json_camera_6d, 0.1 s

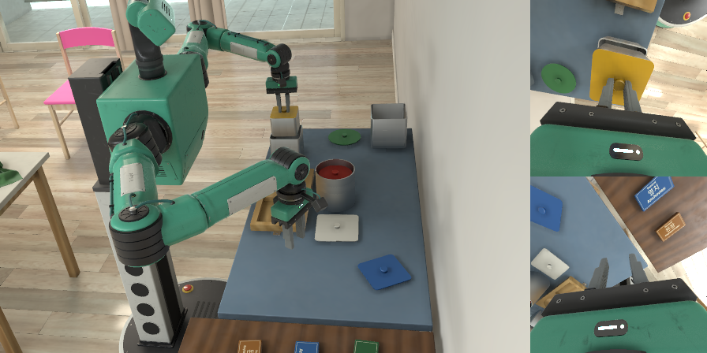R 73 150 1373, 9 84 54, -59 48 -65, 37. L 71 -254 2109, 11 84 53, -99 2 16, 18. Base. Camera 1131, -9 -84 -54
{"right": {"position": [0.073, 0.150, 1.373], "rotation": [0.800, 0.261, -0.541, -0.593, 0.480, -0.646], "gripper": 0.037}, "left": {"position": [0.071, -0.254, 2.109], "rotation": [-0.125, 0.543, -0.830, -0.986, 0.023, 0.163], "gripper": 0.018}, "base": [0.000, 0.000, 0.000]}

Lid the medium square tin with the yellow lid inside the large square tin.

{"right": {"position": [0.074, 0.151, 1.373], "rotation": [0.800, 0.262, -0.540, -0.593, 0.481, -0.645], "gripper": 0.037}, "left": {"position": [0.073, -0.240, 2.118], "rotation": [-0.124, 0.543, -0.831, -0.987, 0.020, 0.161], "gripper": 0.000}, "base": [0.000, 0.000, 0.000]}
